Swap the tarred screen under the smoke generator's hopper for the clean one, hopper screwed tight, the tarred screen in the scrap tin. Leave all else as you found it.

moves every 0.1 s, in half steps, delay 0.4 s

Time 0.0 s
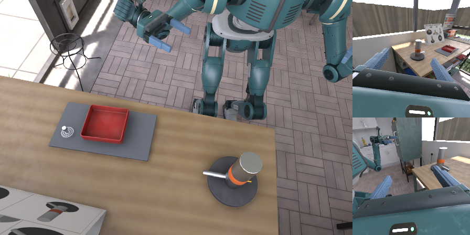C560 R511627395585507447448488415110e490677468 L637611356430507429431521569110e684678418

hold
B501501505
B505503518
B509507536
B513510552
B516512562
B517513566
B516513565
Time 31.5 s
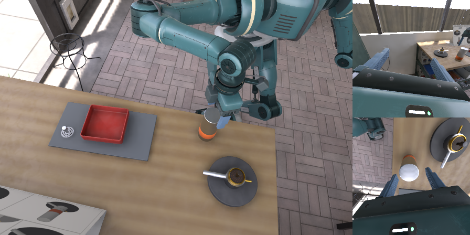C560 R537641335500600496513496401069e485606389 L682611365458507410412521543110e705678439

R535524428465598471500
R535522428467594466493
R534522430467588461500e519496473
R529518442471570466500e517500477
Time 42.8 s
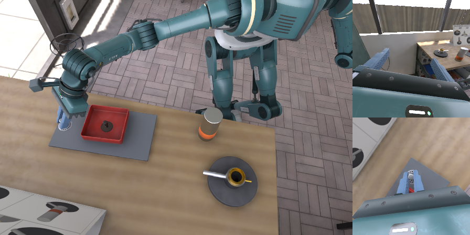C560 R425655332459585467438500579013e481638410 L682611365458507410412521543110e705678439

R613500469501478497500
R613498469501478497500
R612498467499478498500
R612498467500478500500
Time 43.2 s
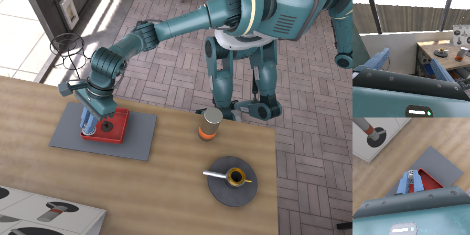C560 R447652325463584461427499568013e481640411 L682611365458507410412521543110e705678439

R613498469500478500500
R613498469499478498500
R613498469501478497500
R612498467501478497500
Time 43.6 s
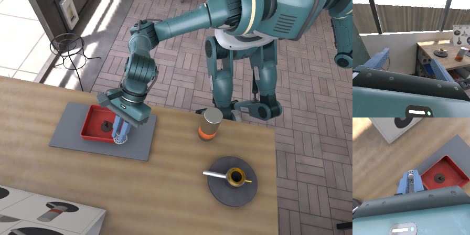C560 R471651319470585456417500556013e481639410 L682611365458507410412521543110e705678440

R612496467499478498500
R611496470499478498500
R613496469500478500500
R613496469500478500500
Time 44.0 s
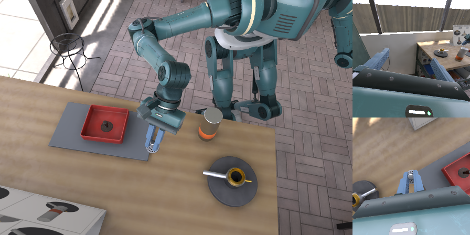C560 R495651312477585453409499542013e481632404 L681611365458507410412521543110e705678440

R613496469499478498500e532418443
R611496470499478498500e541426442
R611500470501478497500e551430439
R607504470499478498500e554440442
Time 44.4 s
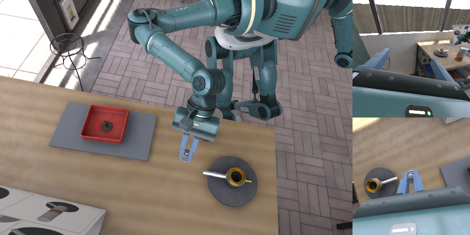C560 R518650305484585449404499528013e482617394 L681611365458507410412521543110e705678440

R599514472499478498500
R564524480499484498500
R531528490499490498500
R509524495499494498500
